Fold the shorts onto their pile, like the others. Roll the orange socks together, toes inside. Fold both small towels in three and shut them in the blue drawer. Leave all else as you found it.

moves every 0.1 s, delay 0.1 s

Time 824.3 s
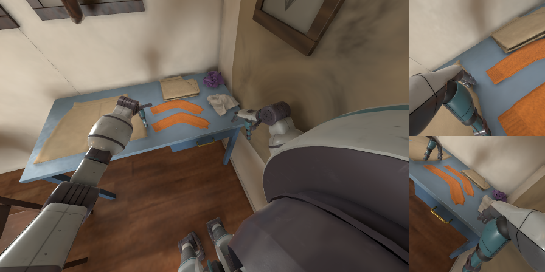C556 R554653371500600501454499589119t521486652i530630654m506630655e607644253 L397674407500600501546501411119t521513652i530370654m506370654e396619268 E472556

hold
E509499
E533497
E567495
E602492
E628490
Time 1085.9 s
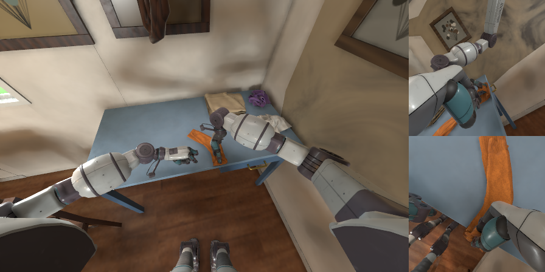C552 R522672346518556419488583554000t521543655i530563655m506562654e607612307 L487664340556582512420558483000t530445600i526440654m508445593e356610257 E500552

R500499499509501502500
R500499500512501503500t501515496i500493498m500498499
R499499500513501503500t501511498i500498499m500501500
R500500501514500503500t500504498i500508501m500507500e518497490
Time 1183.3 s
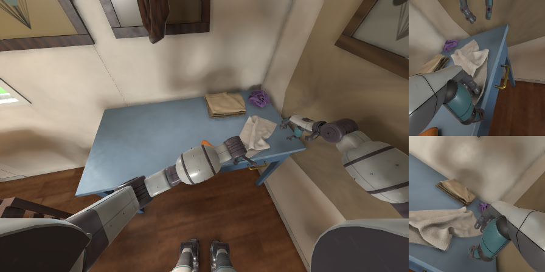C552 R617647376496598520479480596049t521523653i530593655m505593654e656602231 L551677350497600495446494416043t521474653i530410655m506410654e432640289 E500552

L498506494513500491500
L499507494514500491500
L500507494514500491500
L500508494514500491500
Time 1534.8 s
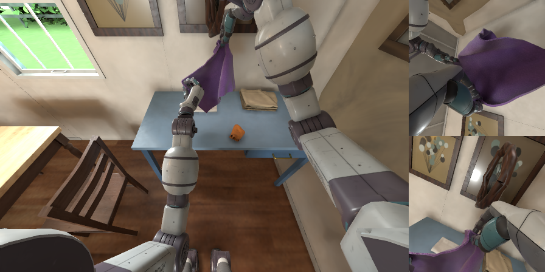C550 R522544424481594529499470595002t526550652i530575655m506571654e592585332 L479587411457505590430561463000t521458655i530439654m506436656e471654253 E500550

R508514503502499501500 L498485503485497486500e533486520
R508513503502500501500 L499484503485497487500e528485524
R508513502502500501500 L500482503485498487500e524483528
R508515502502500501500 L500484503485498487500e520483530
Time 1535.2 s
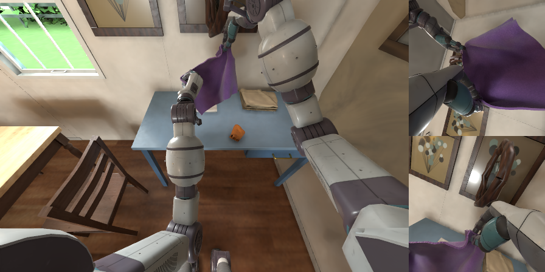C550 R526549425479593531499468595002t526550652i530575655m506571654e595590328 L478582411457531585443564448000t521458655i530439654m506437656e483649260 E500550

R508515501502500501500 L499483503485497486500e515482533
R508517502502500501500 L500484503485497486500e510481535
R508516502 L500483503485497487500i499510496e506480538
R507517501502499501500 L501484503485498487500e503479539
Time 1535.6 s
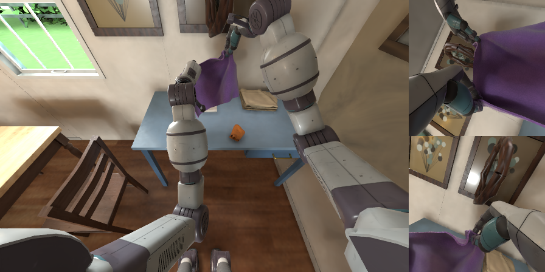C550 R529555426478591534499465594002t526550652i530575655m506571654e598595324 L479577412463555575457562434000t521458655i530439654m506437655e489642273 E500550

R507519500 L501485503485498487500e500478540
R506519500502500501500 L501483504485498487500e497476541
R506518500502500501500 L502483503485497487500e495475541
R505520500502500501500 L502484503485497487500e493474540
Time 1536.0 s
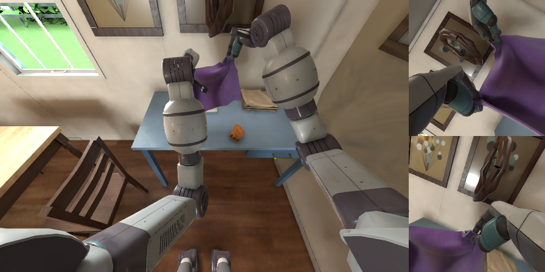C550 R532562426477590536499463593002t526550651i530575655m506571654e601600319 L480571413473574561469554421000t521458655i529439654m506437655e489634289 E500550

R505522500502499501500 L502486503485498487500e491474538
R505520500 L502484504486498487500e489473537
R505519500502500501500 L502485503487498488500e488474534
R504520499502500501500 L502487503487498488500e487475531
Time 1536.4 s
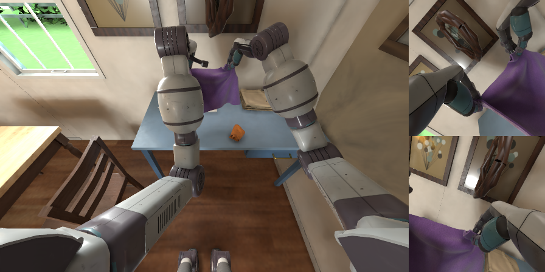C550 R533570426475589537499461592002t526550651i530575655m506571654e604606314 L481567414484587546479543412000t520458655i529439654m506437655e485623304 E500550

R504520498 L502487502487498489500e485476529
R504517499502500500500 L503486502488498490500e484476526
R503518499 L503488502489499491500e484479522
R502518499501500501500 L503491502490499491500e484482520
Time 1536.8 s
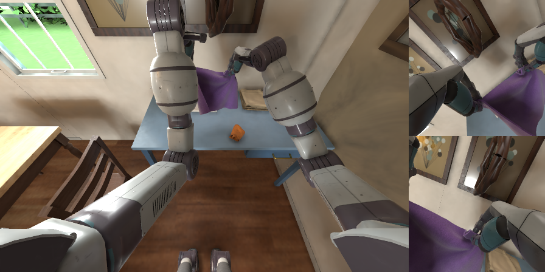C550 R535578426475588540500459591002t526550651i530575655m506571654e606611309 L483562414499596528488528405000t520458655i529439654m506437655e479614316 E500550

R502516499501499501500 L502491502491498491500e483484518
R502513499 L502492502492498492500e484487515
R502508499501500500500 L501493501e489491509
hold
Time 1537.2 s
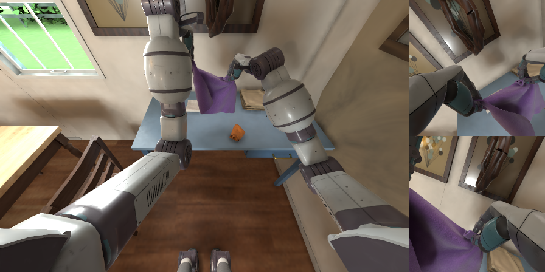C550 R536584426474588540499458591002t526550651i530575655m506571654e607615304 L484559414508598518492518402000t520458655i529439654m506437655e473607323 E500550

hold
hold
hold
hold
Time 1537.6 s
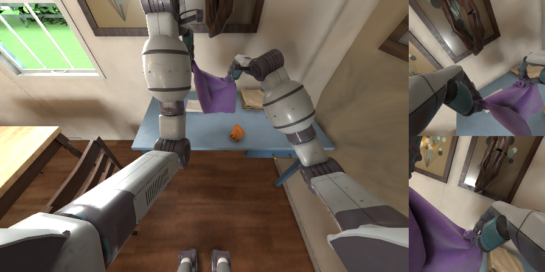C550 R536584426474587541500458591002t526550651i530575655m506571654e607615304 L485558414509598517493517402000t520458655i529439654m506437655e471606324 E500550

hold
hold
hold
hold
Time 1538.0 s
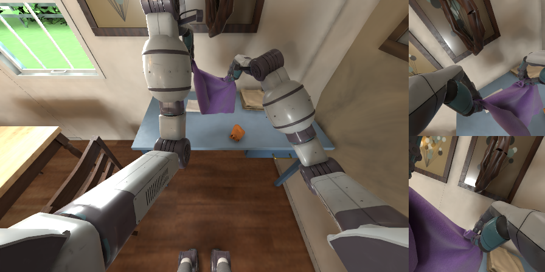C550 R536584426474587541500458591002t526550651i530575655m506571654e607615304 L485558414510598517493517402000t520458655i529439654m506437655e472606323 E500550

hold
hold
hold
hold
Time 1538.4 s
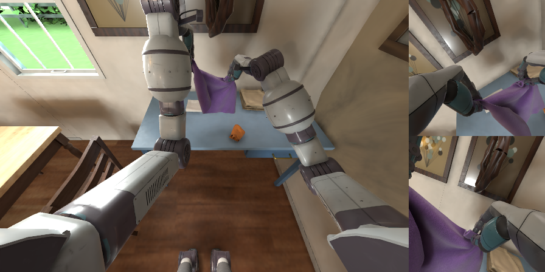C550 R536584426474587541500458591002t526550651i530575655m506571654e607615304 L485558414510598517493517402000t520458655i529439654m506437655e472606323 E500550

hold
hold
L500500500
hold
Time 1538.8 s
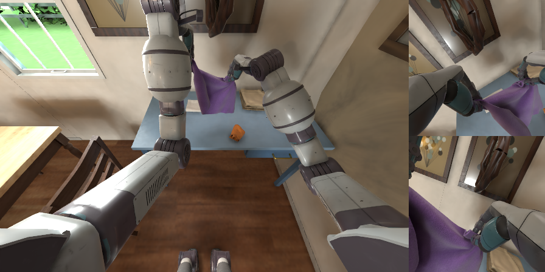C550 R536584426474587541500458591002t526550651i530575655m506571654e607615304 L485558414509598517493517402000t520458655i529439654m506437655e472606323 E500550

hold
hold
hold
hold
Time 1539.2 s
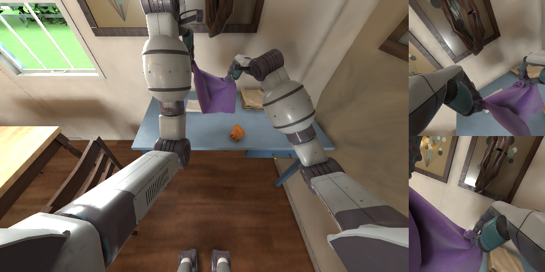C550 R536584426474587541500458591002t526550651i530575655m506571654e607615304 L485558414509598517493517402000t520458655i529439654m506437655e472606323 E500550

hold
hold
hold
hold
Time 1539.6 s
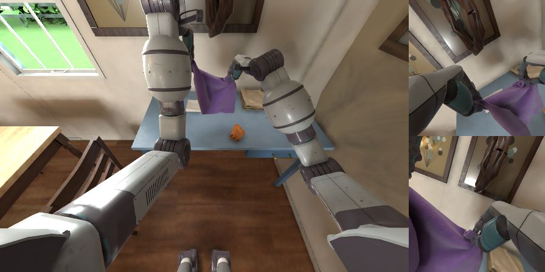C550 R536584426474587541500458591002t526550651i530575655m506571654e607615304 L485558414509598517493517402000t520458655i529439654m506437655e472606323 E500550

hold
hold
hold
hold
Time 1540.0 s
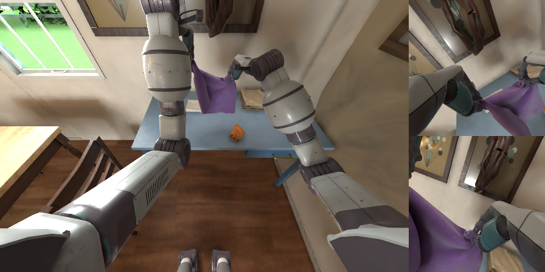C550 R536584426474587541500458591002t526550651i530575655m506571654e607615304 L485558414509598517493517402000t520458655i529439654m506437655e472606323 E500550

hold
hold
hold
hold
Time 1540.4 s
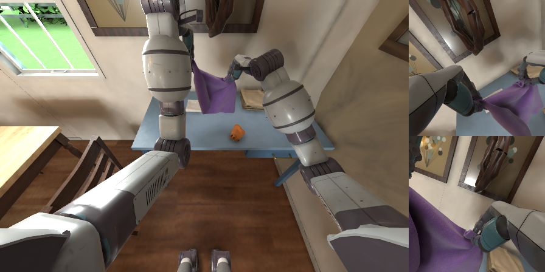C550 R536584426474587541500458591002t526550651i530575655m506571654e607615304 L485558414509598517493517402000t520458655i529439654m506437655e472606323 E500550

hold
hold
hold
hold
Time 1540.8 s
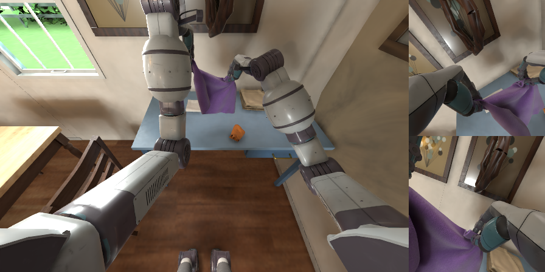C550 R536584426474587541500458591002t526550651i530575655m506571654e607615304 L485558414509598517493517402000t520458655i529439654m506437655e472606323 E500550

hold
hold
hold
hold
